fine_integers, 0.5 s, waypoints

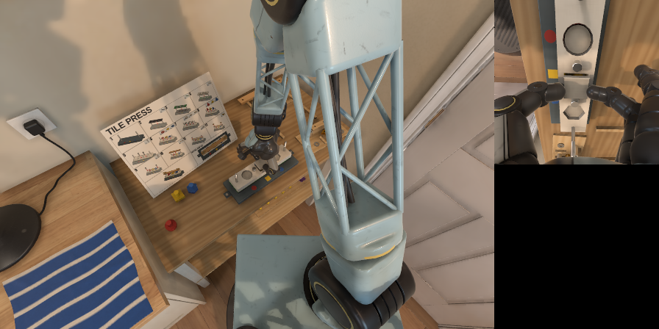R 487 164 875, 2 1 -100, 79 62 2, 30, tips 0 -28 158, 30 95 176, 0 25 161, -30 95 177. Base. Head 1 59. Camera 8 205 1646, 52 1 -85, 2 -100 0
48670,16400,87476,13678,28159,267,2964,0,-2829,15796,3034,9456,17576,0,2466,16051,-3034,9455,17665,0,0,0,227,10227

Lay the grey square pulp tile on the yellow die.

48813,16248,86345,13728,28325,680,1525,0,-2274,15572,3034,9523,17573,0,1560,15645,-3034,9446,17672,25,-1,-3,222,10253
